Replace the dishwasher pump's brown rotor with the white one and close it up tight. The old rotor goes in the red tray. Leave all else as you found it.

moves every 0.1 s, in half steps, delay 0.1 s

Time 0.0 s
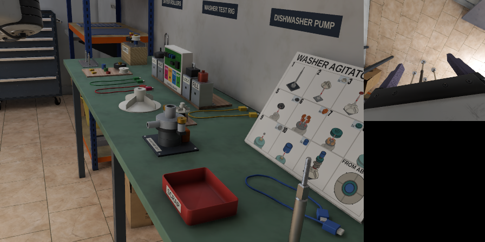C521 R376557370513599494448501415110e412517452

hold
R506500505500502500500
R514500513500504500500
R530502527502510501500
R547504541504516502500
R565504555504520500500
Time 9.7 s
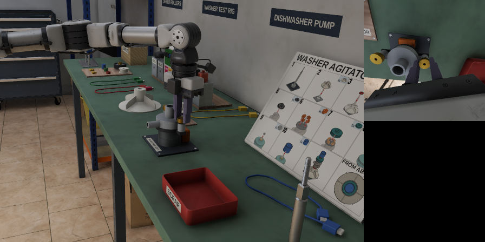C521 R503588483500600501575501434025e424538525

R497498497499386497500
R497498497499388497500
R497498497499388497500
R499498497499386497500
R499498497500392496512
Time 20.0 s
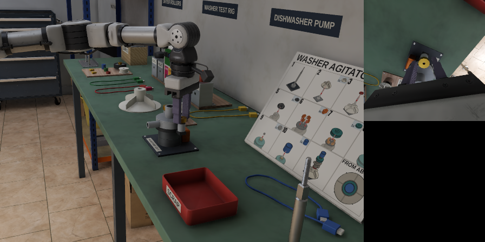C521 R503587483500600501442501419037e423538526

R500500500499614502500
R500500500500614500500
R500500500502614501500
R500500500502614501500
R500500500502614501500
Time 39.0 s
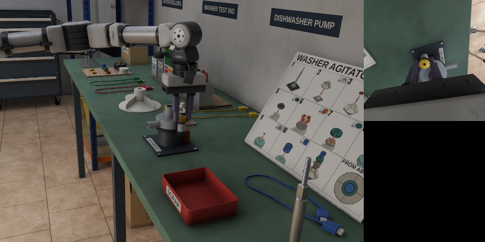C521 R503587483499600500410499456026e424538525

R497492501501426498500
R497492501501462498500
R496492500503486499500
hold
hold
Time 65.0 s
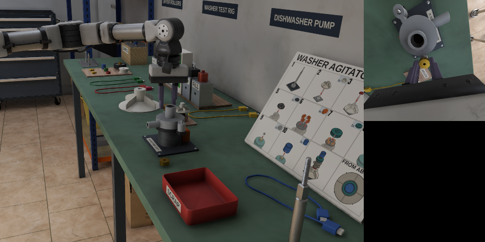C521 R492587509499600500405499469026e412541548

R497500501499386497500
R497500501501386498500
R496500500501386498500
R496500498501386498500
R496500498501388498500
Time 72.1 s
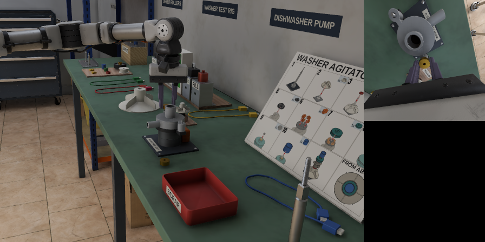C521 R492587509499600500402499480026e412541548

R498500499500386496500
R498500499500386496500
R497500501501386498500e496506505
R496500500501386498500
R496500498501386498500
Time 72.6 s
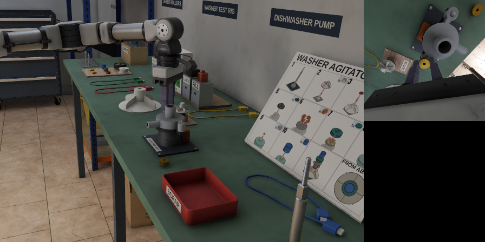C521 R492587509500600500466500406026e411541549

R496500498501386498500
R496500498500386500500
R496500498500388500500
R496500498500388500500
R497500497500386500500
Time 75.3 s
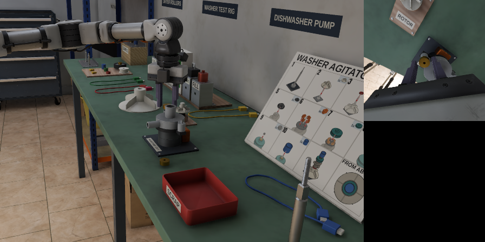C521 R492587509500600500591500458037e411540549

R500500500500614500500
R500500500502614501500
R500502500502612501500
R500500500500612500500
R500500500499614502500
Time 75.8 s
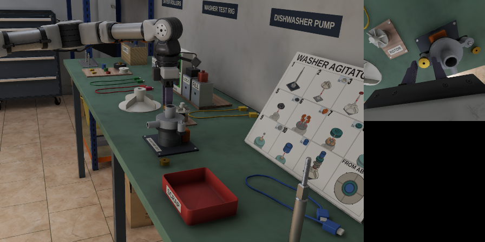C521 R492587509500600501513501401037e411540549

R500500500502614501500
R500500500502614501500
R500500500500614500500e499508502
R500500500499614502500
R500500500502614501500
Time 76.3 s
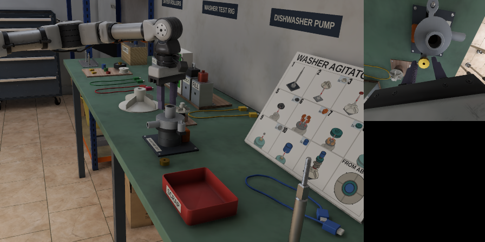C521 R492587509500600500422500437037e411541549

R500500500502614501500
R500500500500614500500
R500500500499614502500
R500500500502614501500
R500500500502614501500
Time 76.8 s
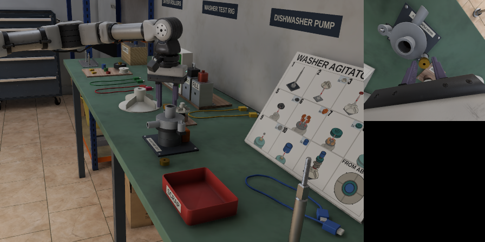C521 R492587509500600500406500534037e411541549

R500500500500612500500
R500500500499612502500e500508500
R500500500502614501500
R500500500502614501500
R500500500502608501463
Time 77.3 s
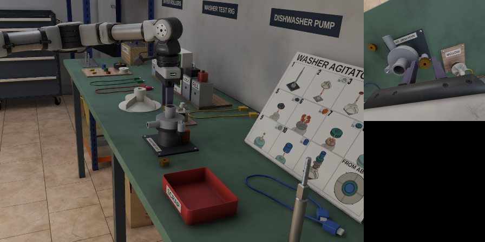C521 R492587509500600500479500598037e411541549

R500500500500576500500
R500500500500538500500
R500500500500514500500
hold
hold
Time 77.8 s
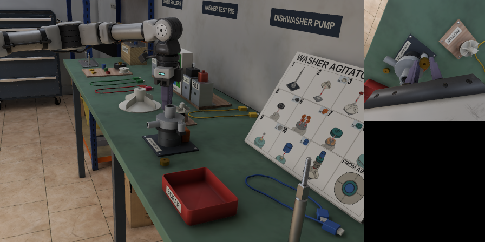C521 R492587509500600500526500597026e411541549

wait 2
R499500497500456500500
R499498497500414500500
R499498497498392499500
R499498497498390499500
R501498498498390499500e500506500
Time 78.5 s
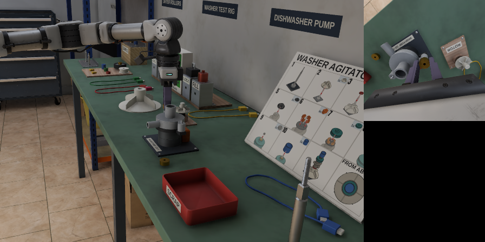C521 R492587509500600500478500598026e411541549

R501498498498390499500
R501498498499390497500
R498498499499392497500
R498498499499392497500
R498498499499392497500
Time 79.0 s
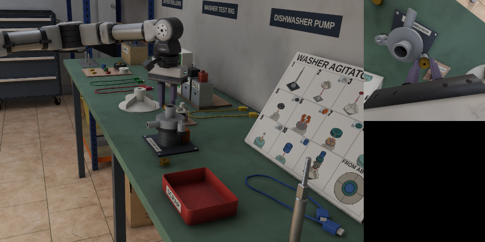C521 R492587509500600501407499537026e412541548

R498498499499392497500
R498498499499392497500
R498496499499392497500
R498496499500392496500
R498496499500392496500
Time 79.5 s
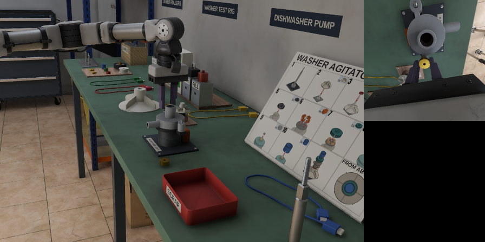C521 R492587509499600500417499444025e412540548

R498496499502392496500e496504505
R496496498501392498500
R496496498501392498500
R496496498501392498500
R496494498501392498500
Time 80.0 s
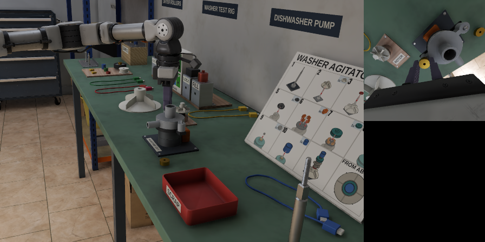C521 R492587509500600500499500400025e411541549

R496494498500392500500
R496492498500398500500
R497492497500428500500
R497492497500462500500
hold
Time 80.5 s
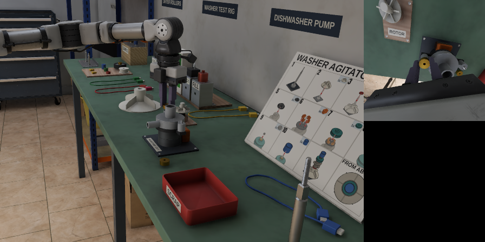C521 R492587509500600500576500435025e411540549

hold
R497492497500500500500
hold
hold
R497492497500464500500
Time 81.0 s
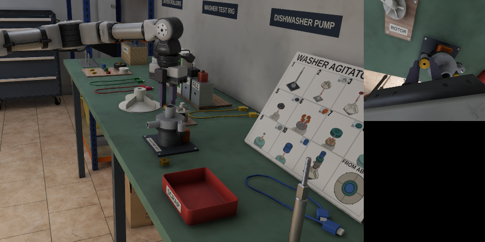C521 R492587509500600500580500440025e411540549

R497494497500426500500
R497494497500406500500
R497496497500404500500
R497496497498404499500
R497496497499404497500
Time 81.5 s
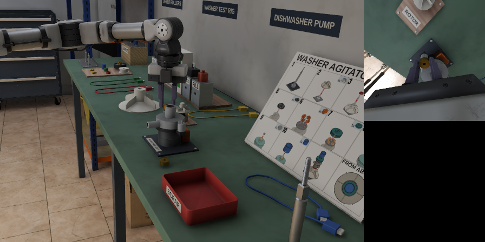C521 R492587509500600500600500496025e411540549

R497498497501404498500e500504500
R499498497499410497512
R499500497499436497500
R499500497499466497500
R499500497500486500500
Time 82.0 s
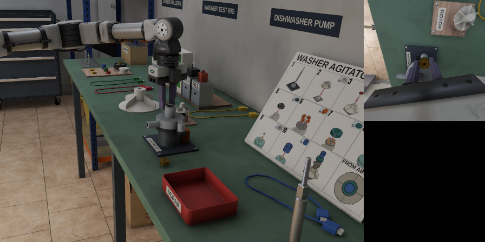C521 R492587509500600500574500567025e411540549

R500500500500496500500
hold
hold
hold
hold
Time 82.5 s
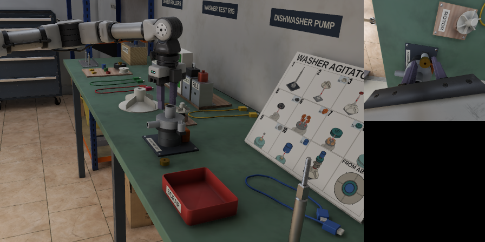C521 R492587509500600500570500571037e411540549

R500500500500526500500
R500500500500552500500
R500500500500564500500
R500500500502562501462
R500500500502546501500
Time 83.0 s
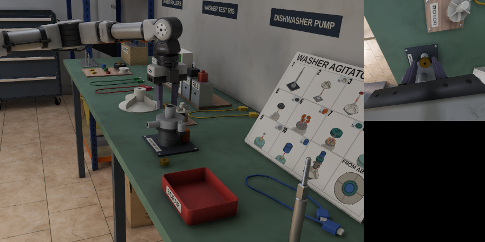C521 R492587509500600500590500543037e411540549

R500500500500526500500
R500500500500510500500
hold
hold
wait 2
R498498499500494500500
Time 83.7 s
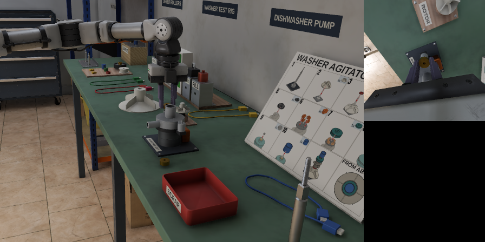C521 R492587509500600501596499526025e411540549

R498496499500488500500
R498494499499486502500
R498492499499486502500
hold
R498496499500496500500
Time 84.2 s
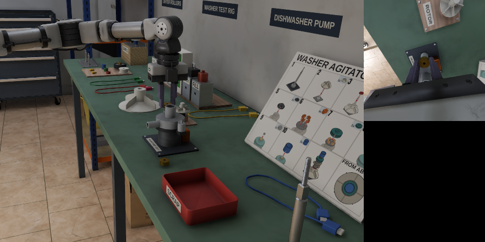C521 R492586509500600501594500535025e411539549

hold
hold
R498494499
R497490501
R495482502500506500500
R487478505500514500500
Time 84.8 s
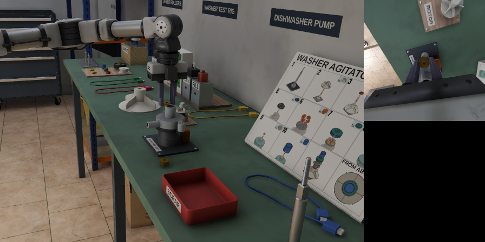C521 R491584509500600501594500535025e411539549

R471480511500532500500
R453490516500550500500
R440514521500566500500
R436542521499578502500e454534554
R443570520499580502500e460550546
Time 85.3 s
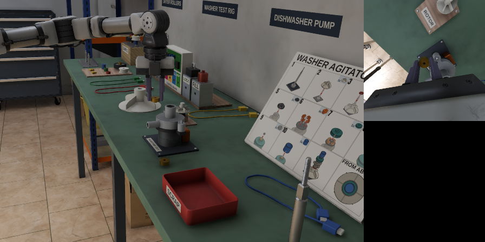C521 R481584513501600501600499495025e404538557

R456584515499574502500
R469588510500558500500
R480580506500542500500
R490562502502524501500
R497544501
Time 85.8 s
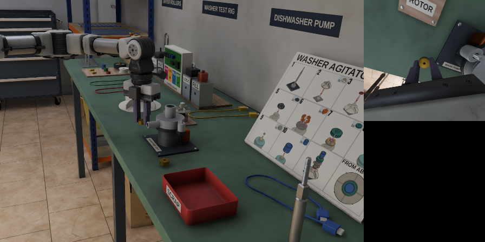C521 R471604516500600500583500445025e396550565

R500528500
R500516500
R500508500
hold
hold
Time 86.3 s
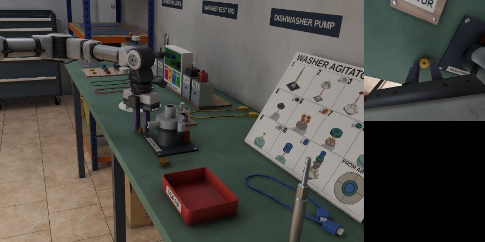C521 R471610516500600501582500443025e396553565

R500502500
R500504500
hold
hold
R500504500500500500515
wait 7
R500494500
R500486500
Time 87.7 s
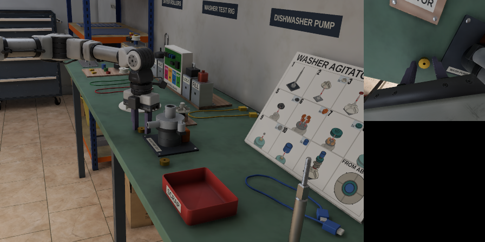C521 R471610516500600501582500443040e395554565

R502470501499504497500
R503456499500508496515
R507436494501516492500
R511422490503526488500
R521412483506538481500
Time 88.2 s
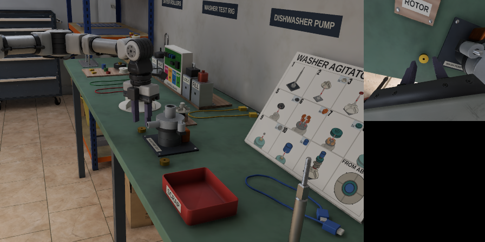C521 R472601515503600501579498438040e395549566

R528410473509546475500
R538414460511550474500e513460486
R548424451516552474500e524468476
R554440443518550475500
R558452438518548475500
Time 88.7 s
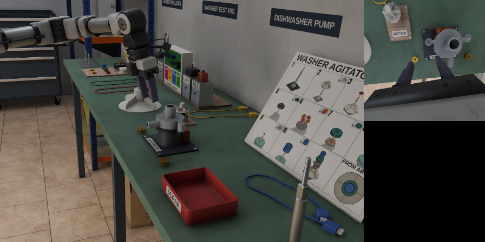C521 R480579507524597504547492412055e398538563

R551472444518540480500
R539490456514530482500
R526506472509518489500
R513512486504510495500
R505510494501504498500
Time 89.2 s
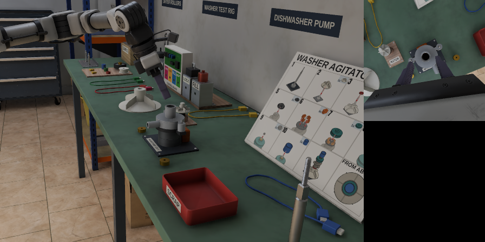C521 R492573495542591506516500401055e405534556

hold
hold
hold
R504506502
R507512503
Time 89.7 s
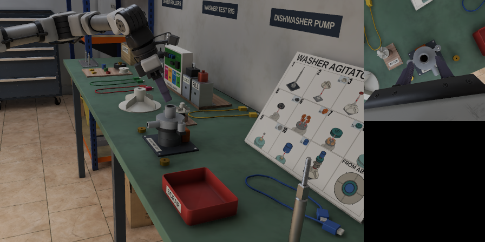C521 R492575494543590506514500401055e405535555

R513524506
R515534505
R514540504
R510540502
R505536502
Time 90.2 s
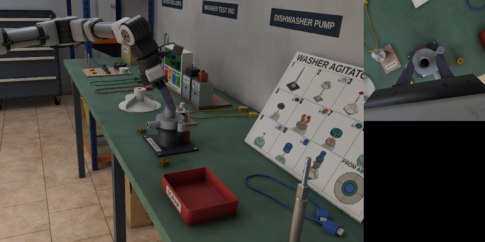C521 R495582495542590506514500401055e406538555

R502526501
R499514502
R500506500
hold
R500500500500500500460
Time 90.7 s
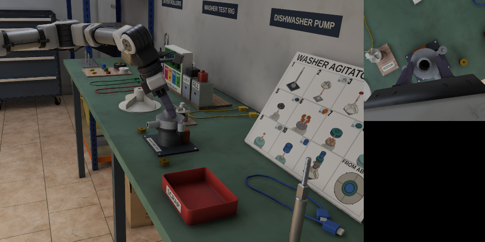C521 R496587495542590506514500401055e406541555

R500498500500500500460
R500498500500500500460
R500500500500500500460
R500500500500500500468
hold
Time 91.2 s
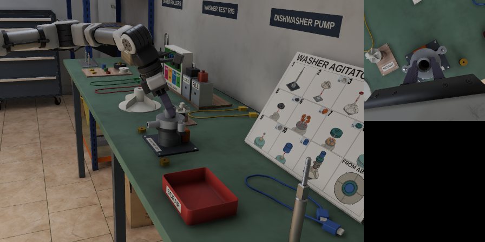C521 R496587495542590506514500401031e406541555

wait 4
R500498500
R500492500
R500484500
R500474500
R500464500
R500458500
R497450501
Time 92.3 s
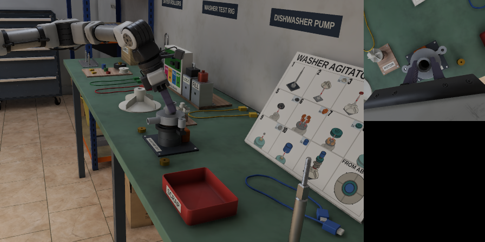C521 R496583495542591504515498401031e406540555

R498448499
R506452492
R513466482504502500500
R533488466502504501500
R547496449500506500500
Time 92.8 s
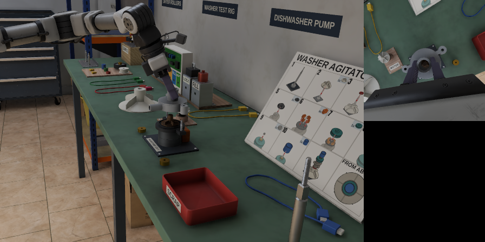C521 R498573493543590506513500401031e408534552

R562496431500508500500
R569496419500508500500
R572504418500508500500
R568514423501510498500
R557532436501510498500
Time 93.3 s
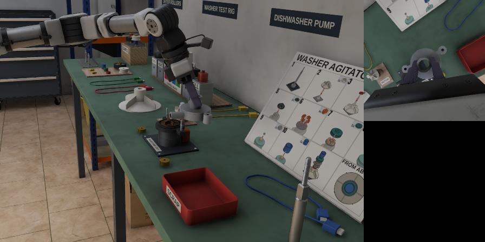C521 R515573474542591503506500400031e420534532

R545550448501508498500
R531576466501508498500
R518592480499508497500
R509592491498506499500
R504578495500504500500
